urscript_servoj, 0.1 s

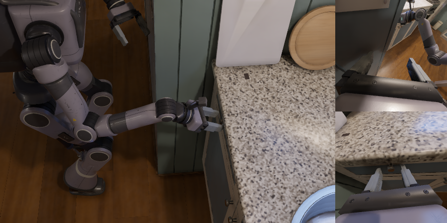R joints 16 17 9 100 -152 62 -14, 583 -353 854, 84 11 -54, 13 -99 0, 51. L joints 45 33 -66 143 28 -68 -133, 324 -18 947, 46 -73 -51, -79 -60 14, 94. Torso joints 334. Camera 348 -1100 1935, 5 59 -80, 100 -8 1
servoj([0.2856, 0.2914, 0.1621, 1.7434, -2.6462, 1.0877, -0.2490]) # right
rq_move(116) # right
servoj([0.7864, 0.5717, -1.1564, 2.5017, 0.4831, -1.1804, -2.3294]) # left
rq_move(0) # left
set_torso([0.334])

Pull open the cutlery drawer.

servoj([0.3152, 0.2856, 0.1455, 1.6810, -2.6513, 1.0535, -0.2614]) # right
